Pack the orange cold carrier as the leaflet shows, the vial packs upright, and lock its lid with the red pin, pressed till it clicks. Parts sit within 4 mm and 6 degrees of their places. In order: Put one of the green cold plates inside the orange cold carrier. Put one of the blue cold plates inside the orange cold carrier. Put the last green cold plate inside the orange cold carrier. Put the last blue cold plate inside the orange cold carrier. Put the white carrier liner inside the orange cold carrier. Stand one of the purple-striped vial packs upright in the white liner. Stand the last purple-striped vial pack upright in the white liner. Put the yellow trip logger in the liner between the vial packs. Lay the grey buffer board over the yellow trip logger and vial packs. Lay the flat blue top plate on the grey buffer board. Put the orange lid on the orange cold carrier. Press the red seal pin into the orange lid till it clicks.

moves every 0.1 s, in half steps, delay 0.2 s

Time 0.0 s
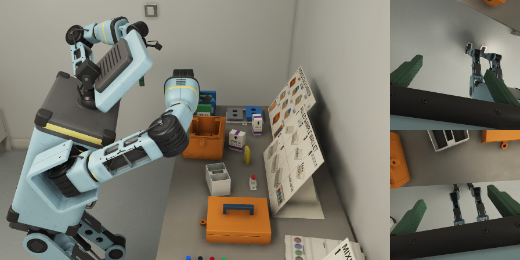C531 R490696561500600499510499400110e482651486 L441678646499600500510500400110e371639674

hold
R500494500e502502501 L500494500
R498478499e505504504 L497480500e499488504
R498458499500500497500e503496505 L496462499500500497500e497474508
R497444500e497480508 L496448499e495458506
R497440500501500498500e489470507 L497442500501500498500e496448502
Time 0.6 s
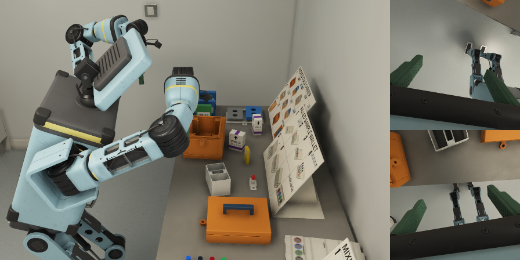C531 R490692561500600499510499401110e482652486 L440675646500600500510500400110e371637675

R498448499501500498500e486466504 L498448499501500498500e496446499
R500454500e483466505 L500454500e494448498
R499462502e482468506 L500462500e496450499
R499462502e479466507 L500462500e496448499
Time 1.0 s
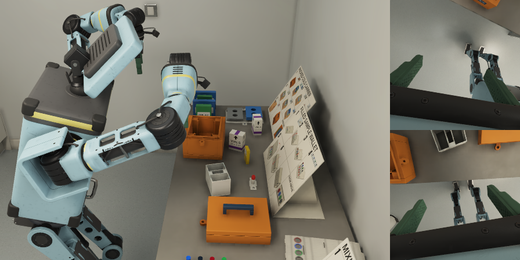C531 R490680561502600500510499401110e480646487 L440663646502600500510500400110e370627675

R500466500e475468506 L500464500e497446498
R503478500499500502500e472474506 L504472501e498444496
R506496499499500504500e477490507 L507490501499500504500e505456497
R507508501e491506505 L509504502e511480499
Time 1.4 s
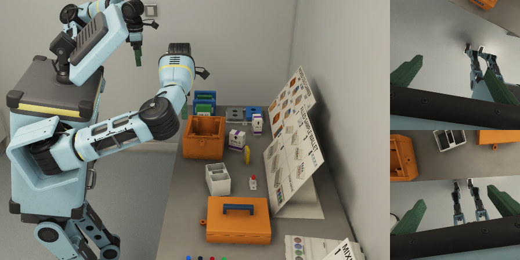C531 R489672561502600500510499401110e476639489 L440655646502600500510500400110e369616675

L507508501e510500500
R502502501 Le502506501
hold
R496492499
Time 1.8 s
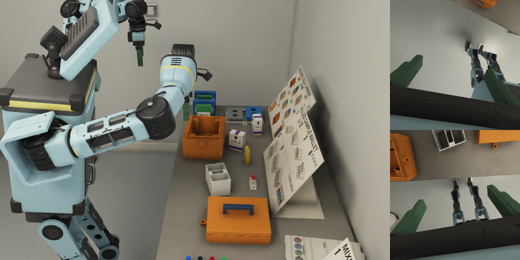C531 R491673561499600499510499401110e473639490 L441656646499600500510500400110e371610674

R503498490
R515496474e497482475
R528490451e494466457
R537486427e491464437
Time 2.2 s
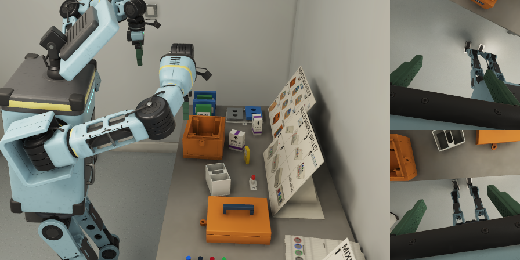C531 R491673560500600499510499401110e473638489 L441655646499600500510500400110e370610674

R542488411e493482428
R543488404e494496424
R538490403e491500424
R535494400e484490424
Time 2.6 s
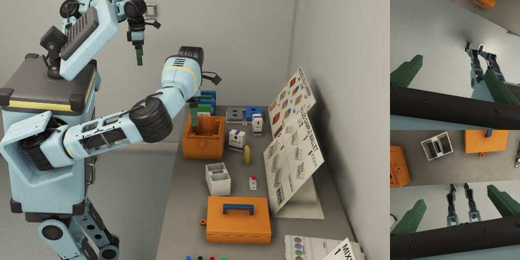C531 R499670544500600500510500401110e472633476 L441655646500600500510500400110e370610674

R529490398e477486423
R523492396e476498425
R519498395e477508426
R516500396e474512426
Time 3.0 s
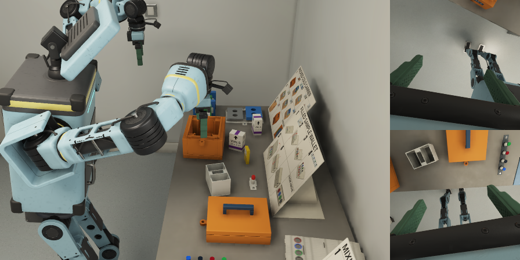C531 R506669522500600500510500401110e468631460 L441655646500600500510500400110e370611674

R512504395e470514428
R505500394
R496504395
R493510393
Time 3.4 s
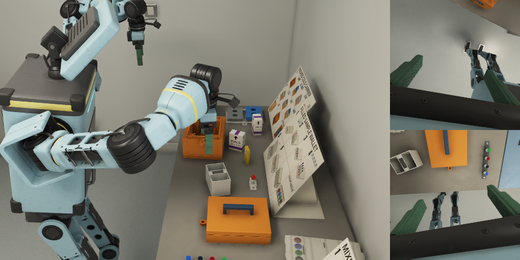C531 R509669500500600500510500401110e463634444 L441655646500600500510500400110e370611674

R490508393
R485510396
R478512399498500499500
R474514398e442520438
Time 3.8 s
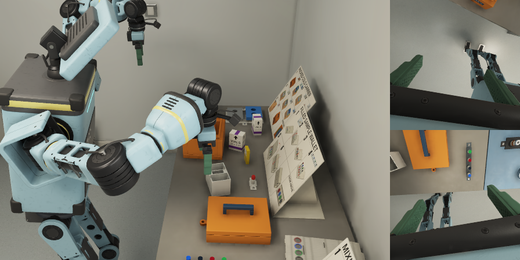C531 R507671477500600500510500401110e454638429 L441655646499600500510500400110e370610674

R471516401e438518443
R468518406
R471512421
R477512441
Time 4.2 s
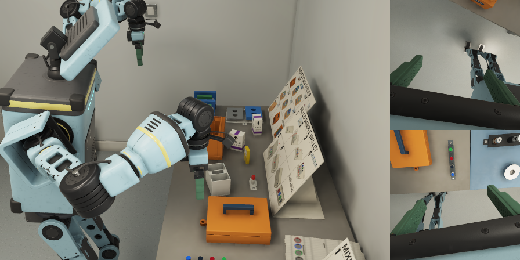C531 R501674456500600500510500401110e442643416 L441655646500600500510500400110e370610674

R486506463
R494502485
hold
hold
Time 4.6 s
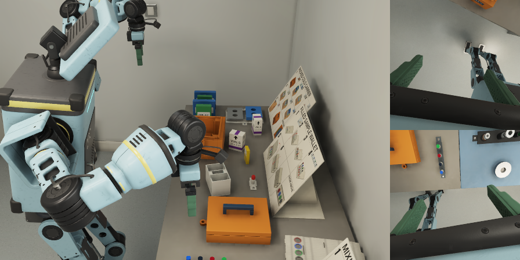C531 R496676444500600500510500401110e433646410 L441655646500600500510500400110e370610674

hold
hold
B502503497
B506510492
B511518486
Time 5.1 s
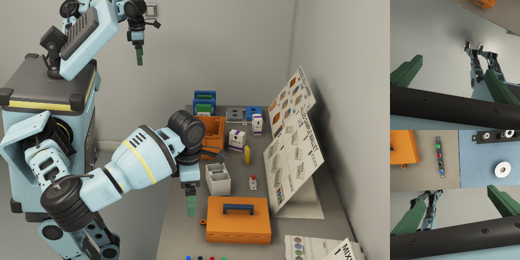C531 R496676444500600500510500401110e433646410 L441655646500600500510500400110e370610674

R502498507500500500500 B515524482
B519529478
B521531475
B521533473
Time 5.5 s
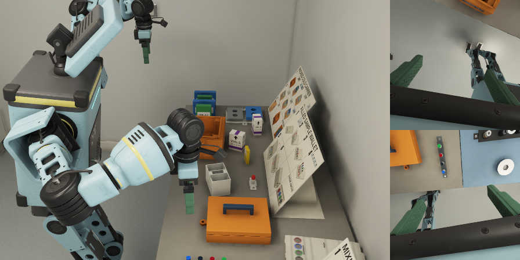C531 R496676448500600500506500400110e431646415 L449655652500600500505500400110e378610682

B520531475
R500500500 B518528478
B516524481
B512519485
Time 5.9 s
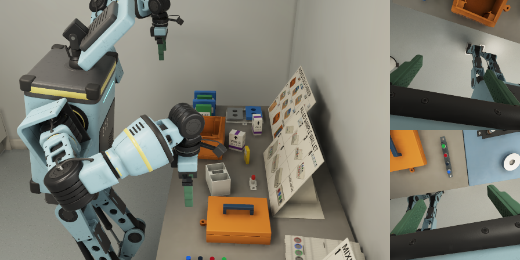C531 R496676455500600500498500400110e429646426 L465655661499600500498500400110e396610696

B507511491
hold
hold
hold
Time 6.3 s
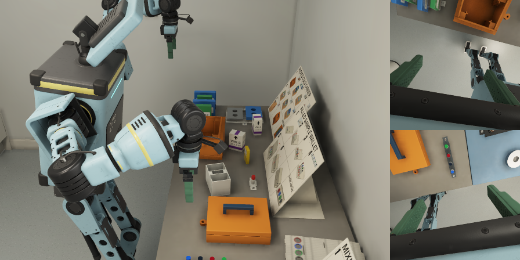C531 R497676458500600500494500400110e428646433 L474655666499600500494500400110e408610704

hold
hold
hold
hold
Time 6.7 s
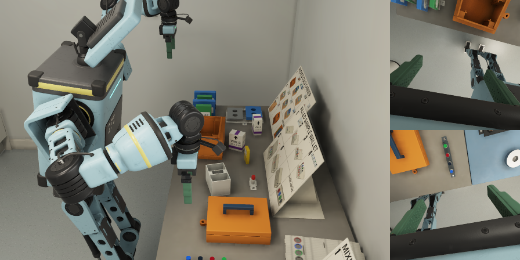C531 R496676457500600500495500400110e428646433 L473655664500600500494500400110e408610704

hold
L511520509500500500460
L524542521500500500460
L536566531500500500460
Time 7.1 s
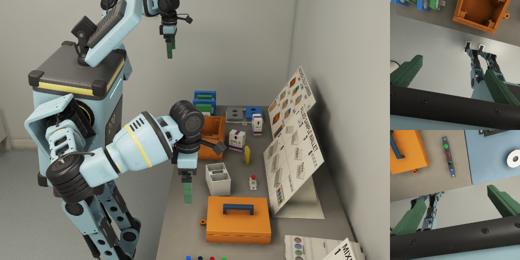C531 R496676457500600500495500400110e428646433 L473655665500600500494500400109e408610704

L545582540500500500460
L548590543500500500469
L549594541
L547594540
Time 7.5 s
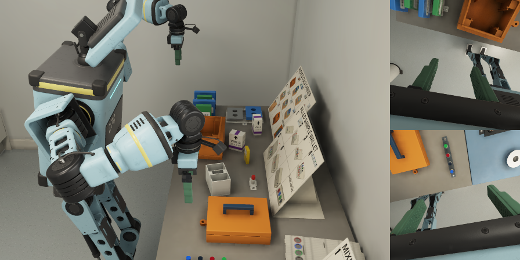C531 R496676457500600500495500400110e428646433 L481670672499600500494500400051e413616708

L547596540
L547596540
L546596539
L544596538
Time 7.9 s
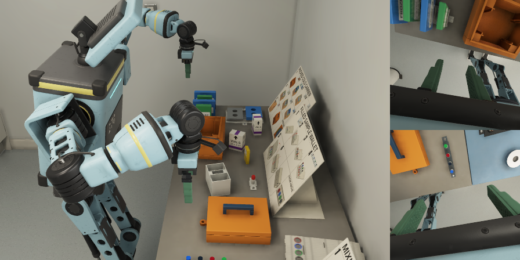C531 R496676457500600500495500400110e428646433 L491691680499600500494500400042e421624711

L544596538
L544596535500502497500
L541592532
L533572526
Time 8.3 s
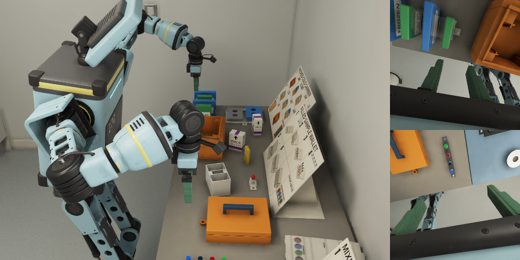C531 R496676457500600500495500400110e428646433 L500712689499600500494500400042e430630711

L522548517501500498500
L512522507
hold
L503498500
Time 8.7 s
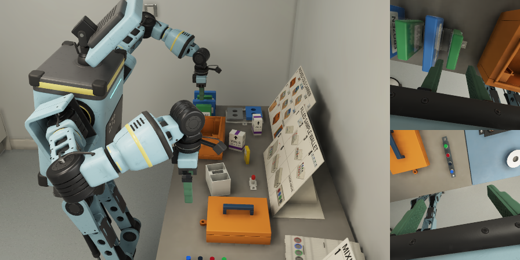C531 R496676457500600500495500400110e428646433 L506726694499600500494500400042e439634709

hold
L502504501
L504518501
L506534502500498500500
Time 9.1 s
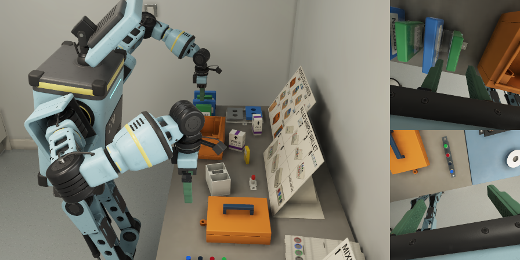C531 R496676457500600500495500400110e428646433 L506726694500600500493500400042e440635709

L506542502
L504542501
L504536501
L502530501
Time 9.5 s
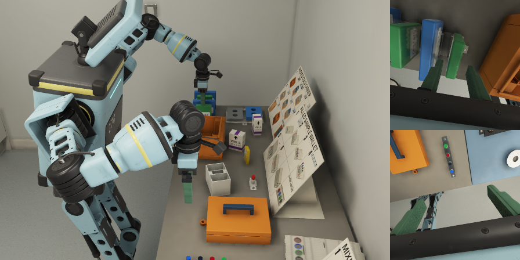C531 R496676457500600500495500400110e428646433 L507733694500600500494500400042e443636708

L500518500
hold
hold
L498498499500500500460
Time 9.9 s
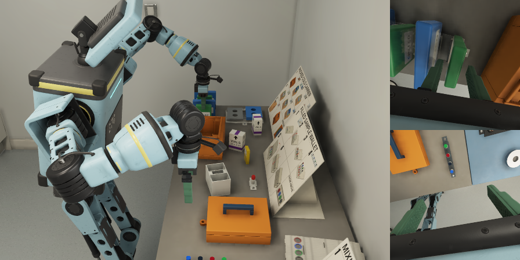C531 R496676457500600500495500400110e428646433 L508738694500600500494500400042e446638707

L498500499500500500460
L499500502500500500460
hold
hold
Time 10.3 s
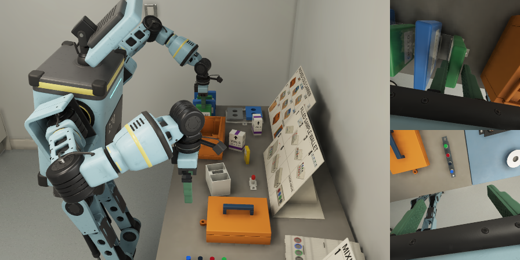C531 R496676457500600500495500400110e428646433 L508738694500600500494500400022e446638707

L500500500
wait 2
L500478500
L500452500
L501428496
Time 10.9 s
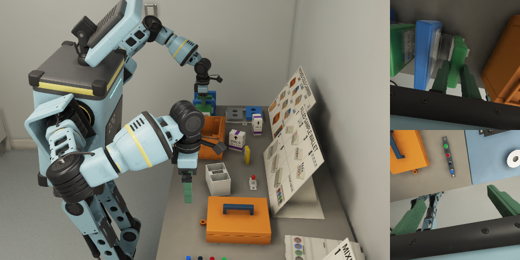C531 R496676457500600500495500400110e428646433 L507738694500600500494500400022e446638707

L499418489
L502414468
L502418446500502500500
L506422428500504500500
